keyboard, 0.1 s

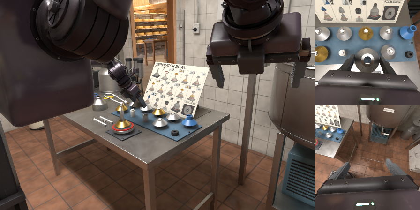R 169 96 379, 36 73 58, 89 -8 -45, 110. L -108 366 1056, 40 86 32, 62 0 -78, 74. Base. Camera 1250, -1 34 94, 100 4 0

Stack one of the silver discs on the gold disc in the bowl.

L> a14 r10 s14 x5
